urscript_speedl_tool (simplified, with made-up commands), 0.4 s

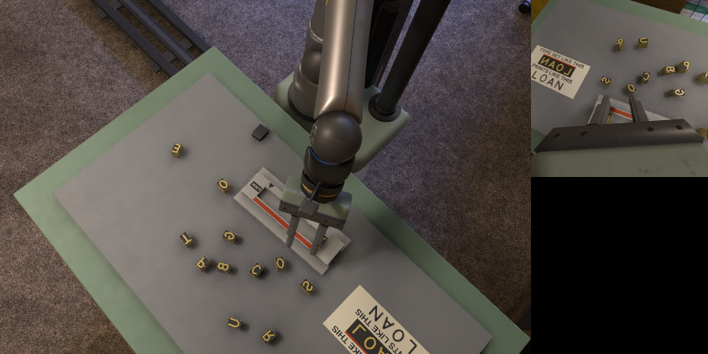R 66 800 189, -18 83 -53, -95 0 31, 34. Base. Camera 1747, 0 93 37, 100 0 0

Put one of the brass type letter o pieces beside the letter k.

speedl(in_tool([0.026, 0.027, 0.028, -0.67, 0.01, 1.00]), a=5)
rq_move(176)
set_base([0.000, 0.000, 0.000])
